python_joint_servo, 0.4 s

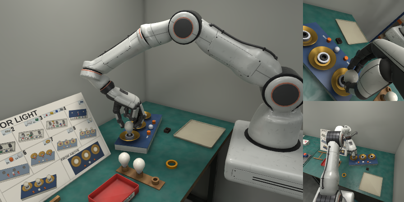R joints -5 53 67 -53 115 122, 633 -23 109, 0 -1 -100, -88 -48 1, 35, tips 21 36 176, 34 90 178, 8 93 178, -14 60 80, -31 60 73. Torso joints 576. Base. Camera 151 775 594, 39 -84 -37, -91 -41 -1
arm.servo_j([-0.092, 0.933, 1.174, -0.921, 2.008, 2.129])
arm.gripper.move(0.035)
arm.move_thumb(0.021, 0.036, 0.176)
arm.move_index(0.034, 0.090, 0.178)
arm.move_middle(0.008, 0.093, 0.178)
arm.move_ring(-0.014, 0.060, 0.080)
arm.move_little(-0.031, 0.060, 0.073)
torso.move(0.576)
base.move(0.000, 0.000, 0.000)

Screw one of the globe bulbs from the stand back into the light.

arm.servo_j([0.051, 1.024, 1.005, -0.643, 2.179, 2.568])
arm.gripper.move(0.020)
arm.move_thumb(0.023, 0.048, 0.173)
arm.move_index(0.033, 0.083, 0.176)
arm.move_middle(0.008, 0.085, 0.175)
arm.move_ring(-0.014, 0.060, 0.079)
